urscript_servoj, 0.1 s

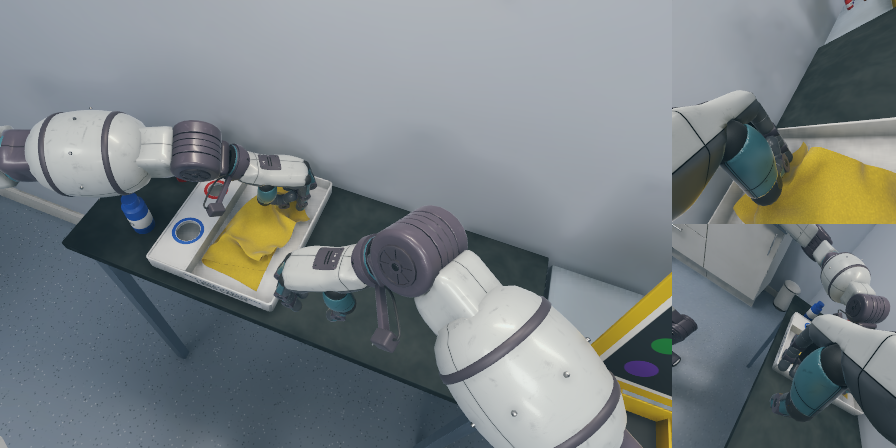R joints 118 60 -70 125 111 -70 -30, 555 -120 133, 1 0 -100, -6 100 0, 37, tips 21 29 153, 30 87 154, 6 87 154. L joints 113 47 -81 110 63 -43 21, 782 36 24, 19 -15 -97, -65 72 -24, 0, tips 30 -54 100, 26 -59 153, 8 -55 93. Torso joints 274. Base. Camera 314 -240 777, 51 20 -84, 43 -90 4
servoj([2.0611, 1.0436, -1.2197, 2.1832, 1.9456, -1.2282, -0.5203]) # right
rq_move(175) # right
set_thumb([0.021, 0.029, 0.153]) # right
set_index([0.030, 0.087, 0.154]) # right
set_middle([0.006, 0.087, 0.154]) # right
servoj([1.9673, 0.8288, -1.4177, 1.9219, 1.0942, -0.7542, 0.3599]) # left
rq_move(255) # left
set_thumb([0.030, -0.054, 0.100]) # left
set_index([0.026, -0.059, 0.153]) # left
set_middle([0.008, -0.055, 0.093]) # left
set_torso([0.274])
set_base([0.000, 0.000, 0.0000])

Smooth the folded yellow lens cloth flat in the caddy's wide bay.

servoj([2.0608, 1.0430, -1.2198, 2.1815, 1.9461, -1.2284, -0.5213]) # right
rq_move(176) # right
set_thumb([0.021, 0.030, 0.153]) # right
servoj([1.9681, 0.8186, -1.4178, 1.8912, 1.1101, -0.7472, 0.3335]) # left
set_index([0.026, -0.062, 0.154]) # left
set_middle([0.009, -0.054, 0.093]) # left
set_base([0.000, 0.000, -0.0003])
